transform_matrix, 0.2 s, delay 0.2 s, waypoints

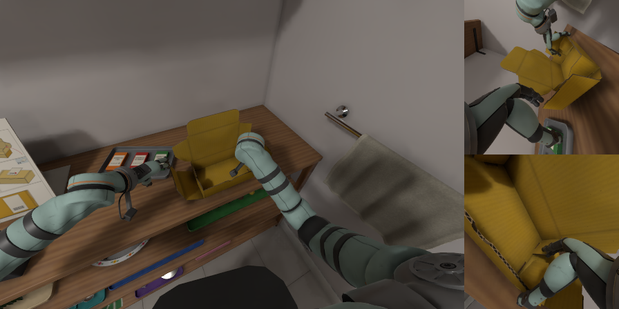R 498 -187 911, -6 -38 -92, 98 16 -13, 81, tips 14 -7 102, 19 91 103, 3 90 105. L 472 133 976, 45 0 -89, -56 78 -28, 62, tips 13 -2 104, 17 -77 105, 3 -77 105. Base. Head -13 43. Camera 112 -18 1420, 66 -17 -74, -23 -97 2
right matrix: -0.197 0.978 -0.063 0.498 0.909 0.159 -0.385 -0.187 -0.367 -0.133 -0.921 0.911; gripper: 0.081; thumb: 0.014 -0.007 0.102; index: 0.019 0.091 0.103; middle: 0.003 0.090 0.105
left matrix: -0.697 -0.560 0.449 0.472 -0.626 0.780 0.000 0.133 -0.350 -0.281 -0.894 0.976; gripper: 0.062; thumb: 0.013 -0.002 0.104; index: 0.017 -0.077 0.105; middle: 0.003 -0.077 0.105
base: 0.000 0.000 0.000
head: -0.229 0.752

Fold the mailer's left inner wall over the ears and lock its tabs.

right matrix: -0.205 0.976 -0.068 0.498 0.906 0.163 -0.391 -0.187 -0.370 -0.142 -0.918 0.908; gripper: 0.070; thumb: 0.014 -0.006 0.102; index: -0.001 0.088 0.100; middle: 0.021 0.085 0.104
left matrix: -0.638 -0.505 0.582 0.473 -0.700 0.695 -0.165 0.139 -0.321 -0.512 -0.796 0.928; gripper: 0.063; thumb: 0.013 -0.001 0.104
